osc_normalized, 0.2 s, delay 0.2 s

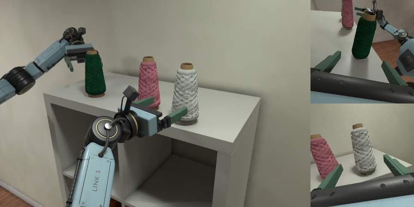R 501 -372 447, 100 8 5, 8 -100 1, 110. L 524 118 472, -19 -87 -46, -97 23 -2, 110. Camera 61 -820 701, 62 69 -37, 74 -67 0

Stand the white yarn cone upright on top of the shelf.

[-0.002, 0.000, 0.001, 0.000, 0.000, 0.000, -1.00, 0.000, 0.000, 0.000, 0.000, 0.000, 0.000, -0.99]
